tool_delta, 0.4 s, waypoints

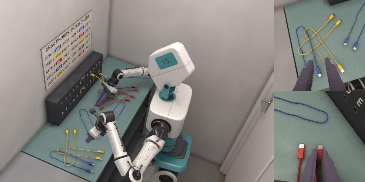R -106 1453 1477, -47 82 -33, -57 0 82, 13. L -111 1266 1002, -35 91 20, 50 1 86, 28. Camera 1472, 8 66 75, 99 -12 0

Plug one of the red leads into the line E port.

R540504478485500521487 L500500500
